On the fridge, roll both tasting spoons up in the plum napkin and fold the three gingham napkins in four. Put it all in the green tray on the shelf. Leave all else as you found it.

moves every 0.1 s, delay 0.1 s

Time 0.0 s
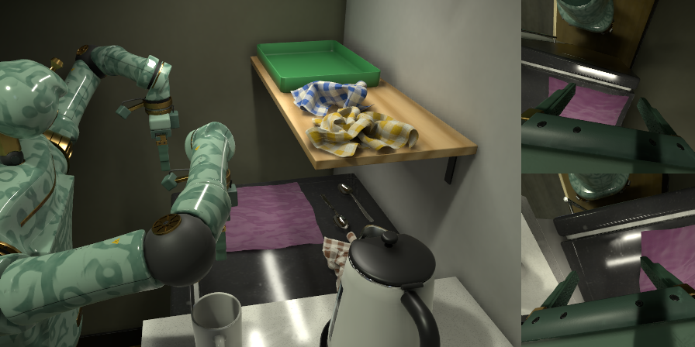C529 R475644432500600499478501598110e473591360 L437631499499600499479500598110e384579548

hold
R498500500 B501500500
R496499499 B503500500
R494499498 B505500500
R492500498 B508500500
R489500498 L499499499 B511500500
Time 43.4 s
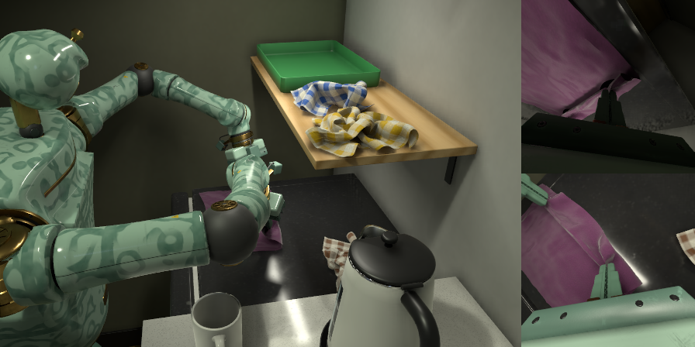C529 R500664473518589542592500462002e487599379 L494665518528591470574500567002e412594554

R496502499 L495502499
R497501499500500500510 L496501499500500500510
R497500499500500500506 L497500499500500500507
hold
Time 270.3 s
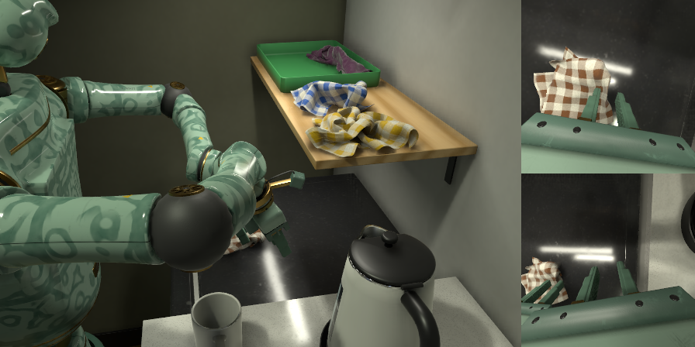C529 R508643425534593515542500409032e480573347 L488662461536593506518500402028e442597524

L504495522
L505499530498499500500
L507499535497499501500
L508499535497499501500
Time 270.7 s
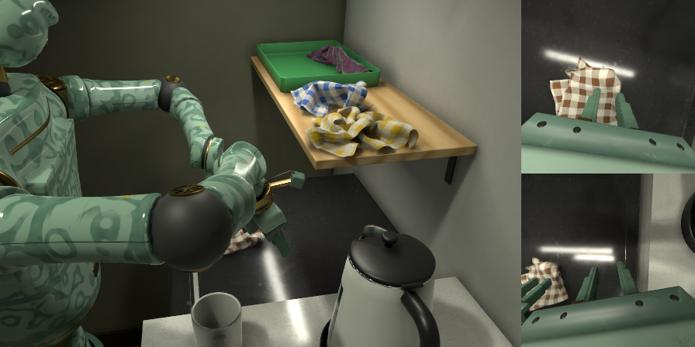C529 R508643425534593515542500409032e480573347 L489660471535593505519498402028e436596532

L508501531498499500500
L507509525498500499500
L506517518
L504522511
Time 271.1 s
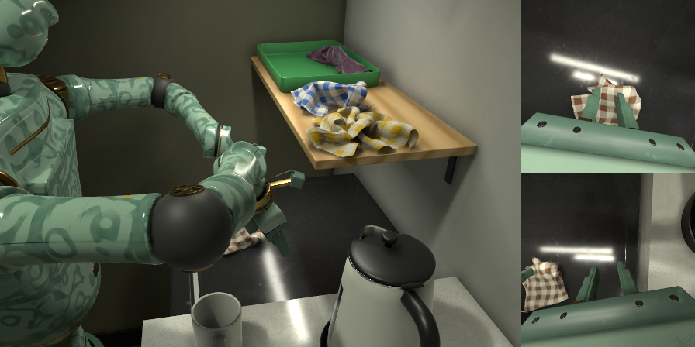C529 R508643425534593515542500409032e480573347 L493663483535594501519494402028e430598538

L502522505499500500500
L500517501
L500512500
L499506499
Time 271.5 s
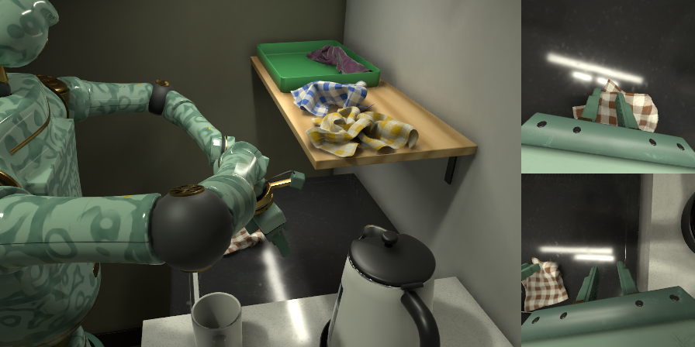C529 R508643425534593515542500409032e480573347 L494671485535594500519493402028e429602537

L499503499
L499503500
hold
L499503500500500500500
hold
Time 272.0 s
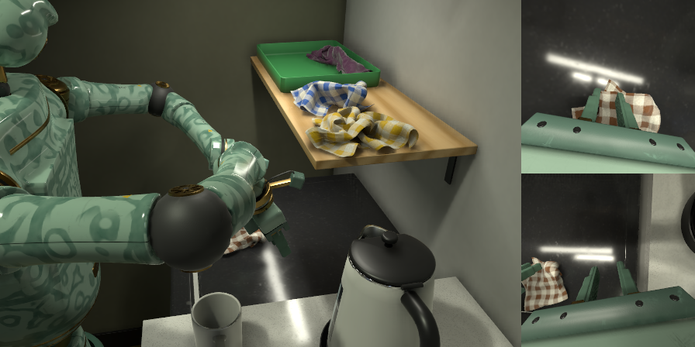C529 R508643425534593515542500409032e480573347 L494671485536593501519494402028e429602537

hold
L499504500500500500496
hold
L499504499499500501500
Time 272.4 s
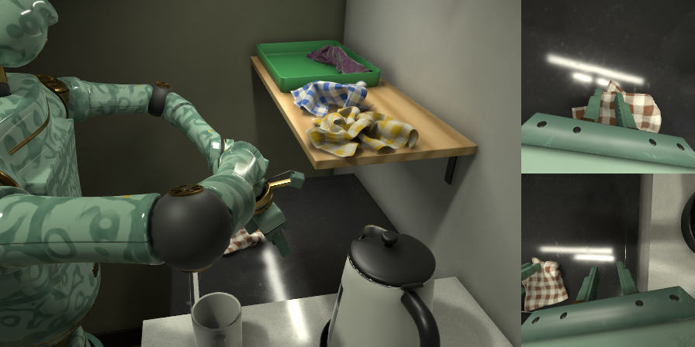C529 R508643425534593515542500409032e480573347 L494671485536593501519494402024e429602537

hold
L499504499499500501495
hold
L499504499500500500495
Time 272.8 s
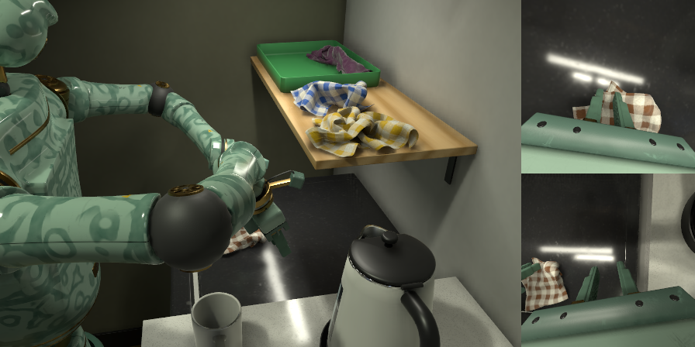C529 R508643425534593515542500409032e480573347 L494671485535594501519494402019e429602537

hold
L499504499499500500495
hold
L499504499499500501497
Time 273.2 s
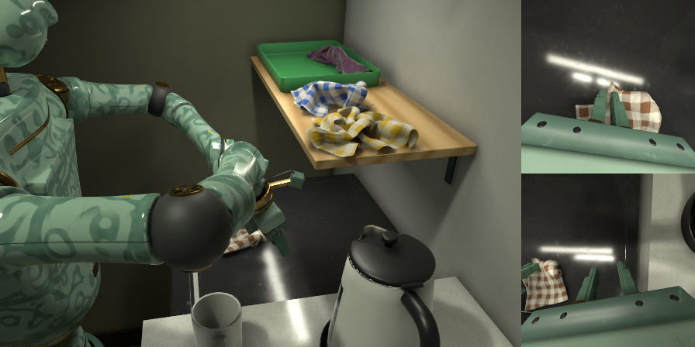C529 R508643425534593515542500409032e480573347 L494671485536593501519493402010e429602537

L499504499500500501500
hold
hold
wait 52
L499498500
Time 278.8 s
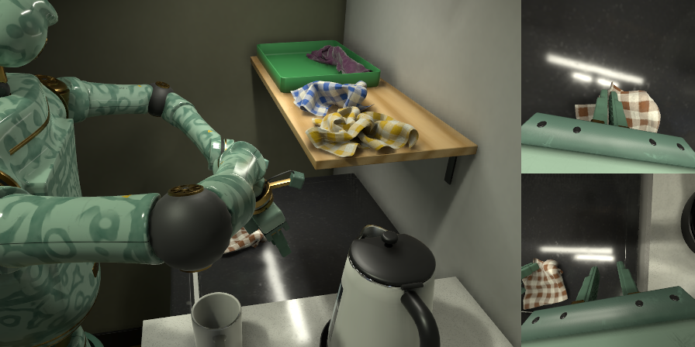C529 R508643425535593515542500409032e480573347 L494671485536593501519494402005e429602537

L498491500502499501500
L498482499503499501495e505486500
L497476498503499501500e505482501
L496473498502499500500
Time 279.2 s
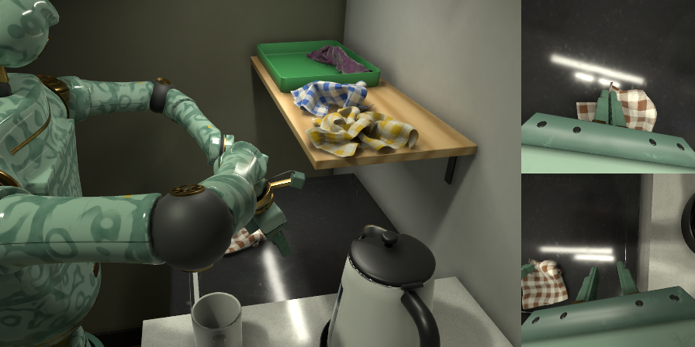C529 R508643425534593515542500409032e480573347 L493665485535594504520497402003e430598537

L495473498502499500500
L493474497502499500500
L492475496502500499500
L492477495502500499500
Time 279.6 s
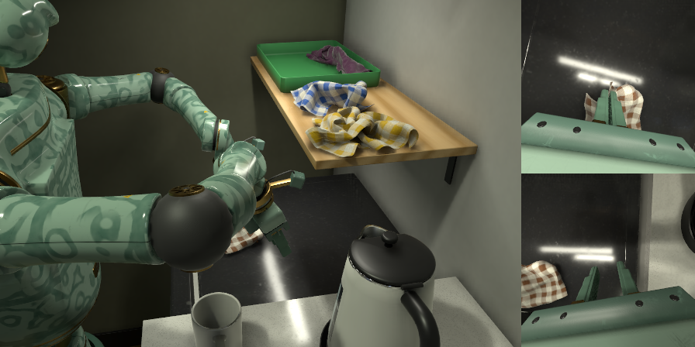C529 R508643425534593515542500409032e480573347 L491654484536593507521499402003e431592538

L492480495501499499500
L494485496
L495490498501500499500
L497495499
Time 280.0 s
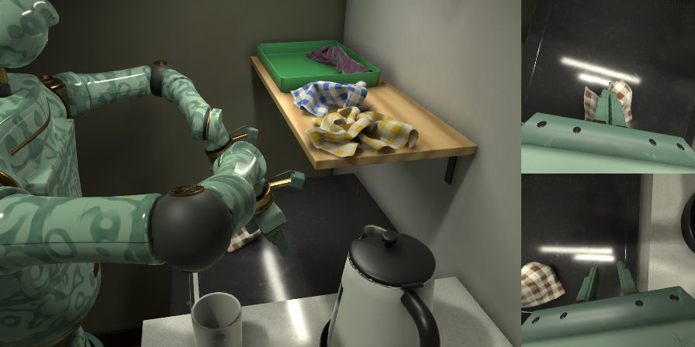C529 R508643425534593515542500409032e480573347 L488648482537593508522500402003e431588538

hold
hold
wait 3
L503504499
L507509498
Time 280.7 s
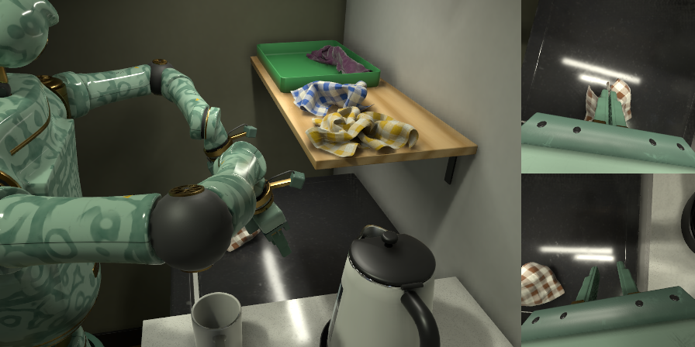C529 R508643425534593515542500409032e480573347 L488648482537592509522500402003e431588538

L512514497499500501500
L514518497
L514520497
L513521497500500500500
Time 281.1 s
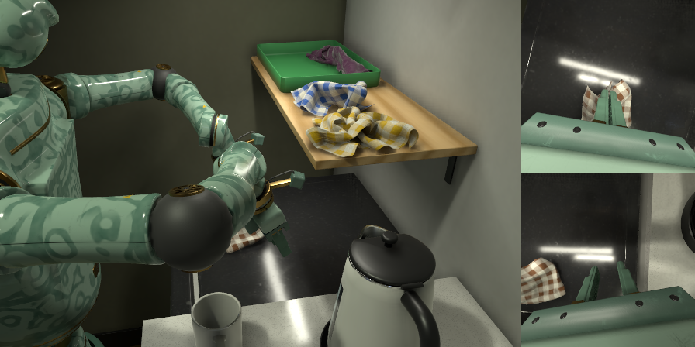C529 R508643425534593515542500409032e480573347 L493654481536593508522500402003e434592535

L512521498500500501500
L510521498
L508520498
L507517498500500500500
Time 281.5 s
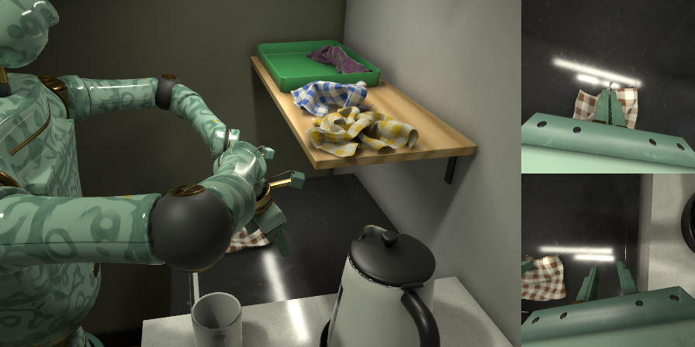C529 R508643425534593515542500409032e480573347 L498663480534594508522500402003e436598531

L505513499
L503509499500500500510
L501505499500500500506
hold
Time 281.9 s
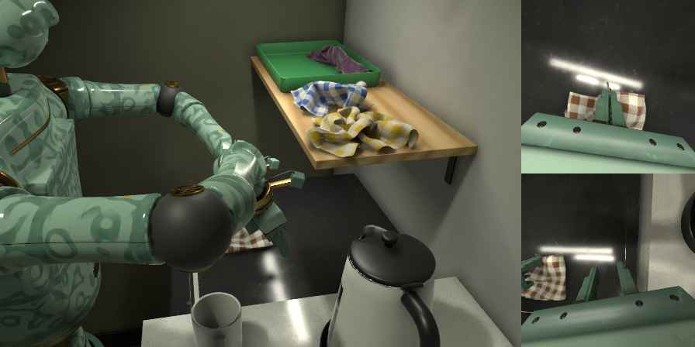C529 R508643425534593515542500409032e480573347 L500669479534594508522500402013e437600529

hold
L499499500500500500509
hold
hold
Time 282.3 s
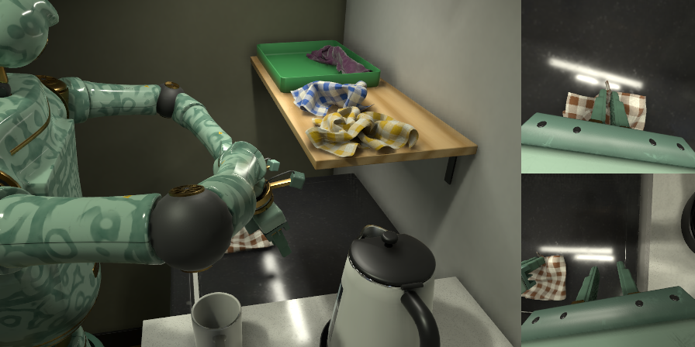C529 R508643425534593515542500409032e480573347 L500669479534594508522500402016e437600529

hold
L500499500500500500513
hold
L500497500
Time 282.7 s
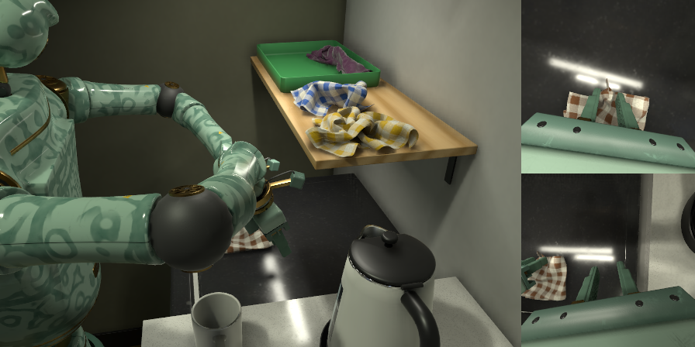C529 R508643425534593515542500409032e480573347 L500669479534594508522500402029e437600529

L499491500
L499485500
L498482501
L497480502
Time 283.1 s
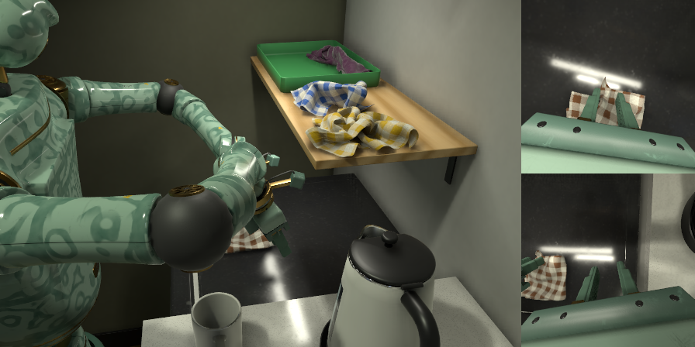C529 R508643425534593515542500409032e480573347 L500664480534594508522500402029e437597530

L494483504
L490487507
L485491512
L482493515
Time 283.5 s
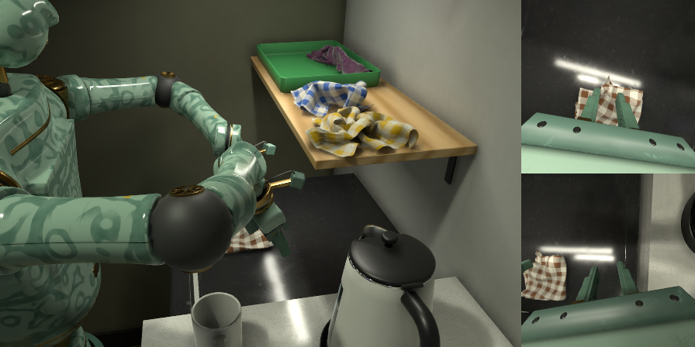C529 R508643425534593515542500409032e480573347 L496658483534594508522500402029e434594534

L481495516
L481497516
L484498514
L488499510
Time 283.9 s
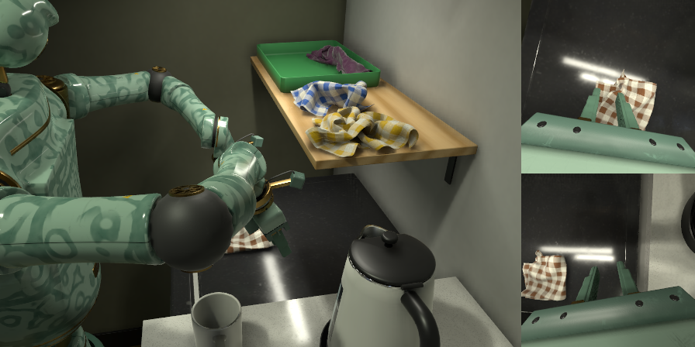C529 R508643425534593515542500409032e480574347 L489656489534594508522500402029e427593541

L494500505
L498500502
hold
hold
hold
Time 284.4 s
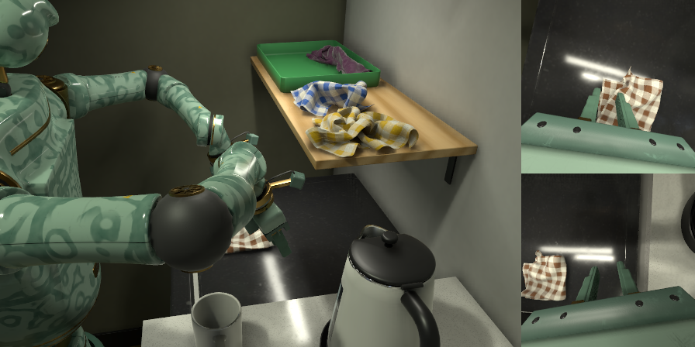C529 R508643425534593515542500409032e480573347 L487656491534594508522500402029e425593542

hold
L504500496499500503497
L509500493499499506500
L515501490499498508495
L517503488499498509490
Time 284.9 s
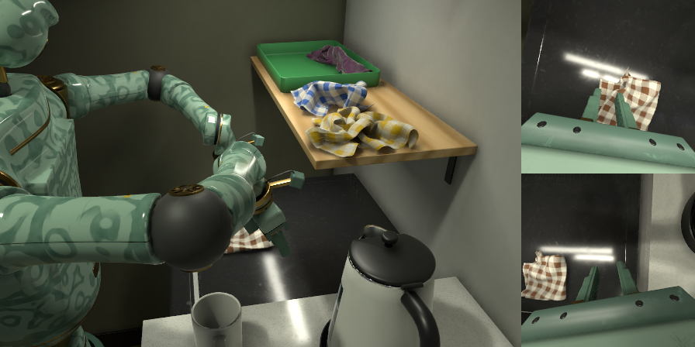C529 R508643425534593515542500409032e480573347 L491657488527596507523501403021e430592538

L516505486499498508500
L515505486499499507495
L513506487500499505500
L512507487500499503500
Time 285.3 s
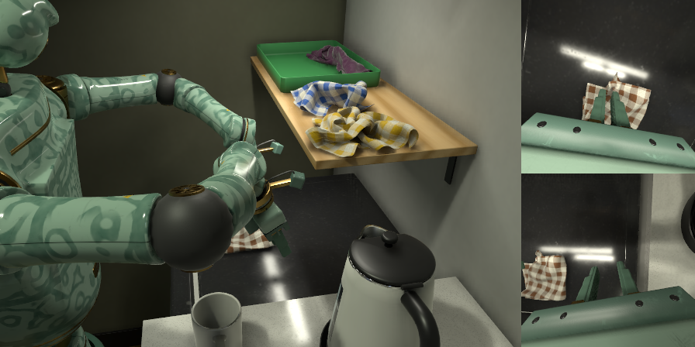C529 R508643425534593515542500409032e480573347 L497659483516598507525502403011e439592529

L511510485
L510513485500500500496
L507516488500500500500
L505518491
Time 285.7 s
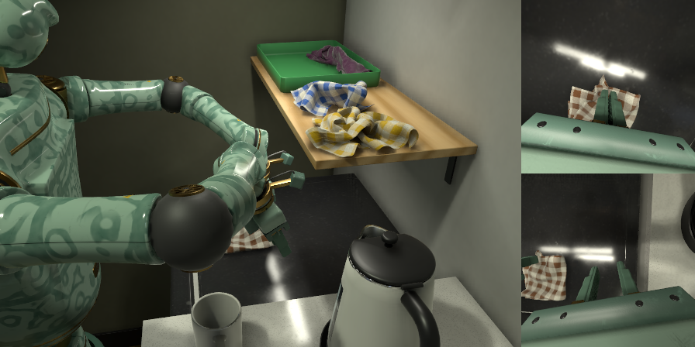C529 R508643425534593515542500409032e480573347 L502665477515599507526503403003e443596522

L502518496
L501516498
L500513500
L500509500
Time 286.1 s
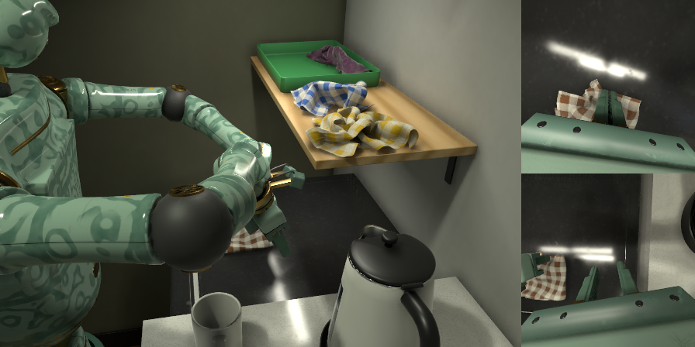C529 R508643425534593515542500409032e480573347 L502672476515599507526503403003e444600520

L499505500
hold
hold
L499504502500500500509
L498504504500500500516
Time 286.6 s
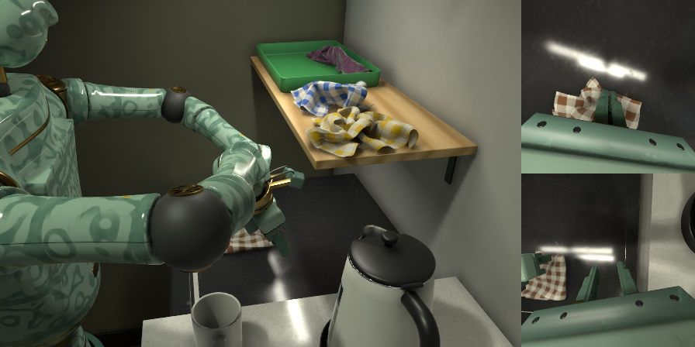C529 R508643425534593515542500409032e480574347 L502672476515599507526503403004e443600520

L498504504
L498504505500500501508
L497504506
L497504506500500500508
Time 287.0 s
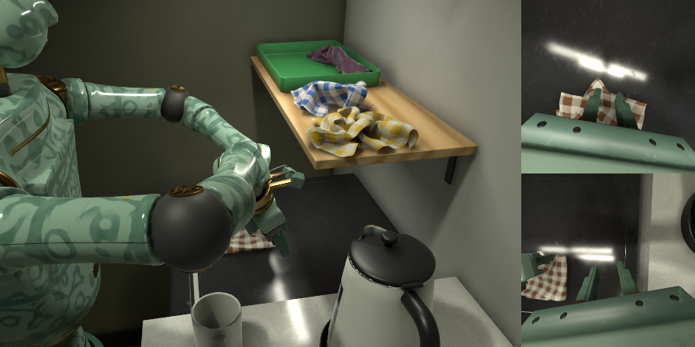C529 R508643425534593515542500409032e480574347 L502672477515599506525502403027e443600522

L497504506
L498504506501500500507
L498504506501500501500
L498504506501500501508
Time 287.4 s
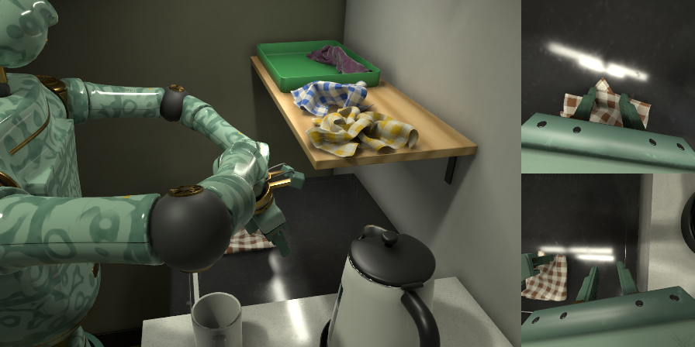C529 R508643425535593515542500409032e480574347 L502672479516599506525502403042e442600523

L497504507
L497504506501500500507
L497504506
L498504506501500501507
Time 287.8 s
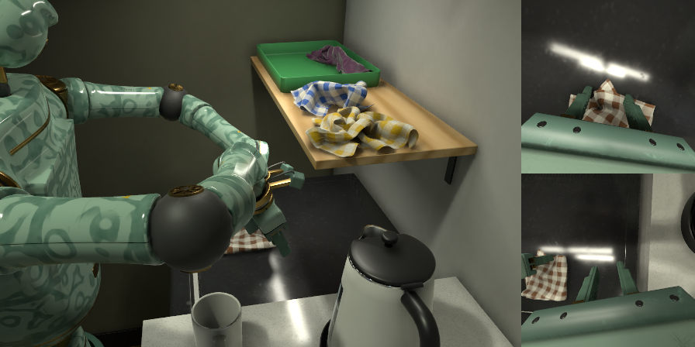C529 R508643425534593515542500409032e480573347 L501672481516599506525502403058e441600525

L498504506
L498504506501500501508e499498502
L497504507
L497504506501500500507
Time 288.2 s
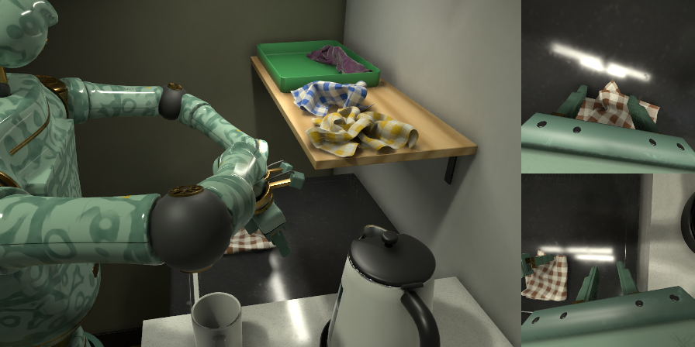C529 R508643425534593515542500409032e480574347 L501672483515599505525501403073e440600526

L497504506
L498502505
L498496505
L498489503
